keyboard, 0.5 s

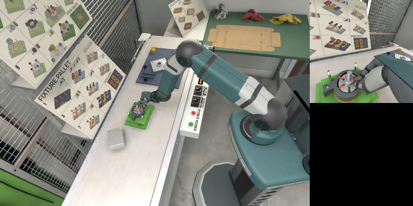R -199 988 735, -46 87 -17, -34 0 94, 0, tips 16 39 124, 17 54 125, 6 45 63. Base. Camera 1077, -10 79 60, 99 12 0

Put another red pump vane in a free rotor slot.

> f1 w1
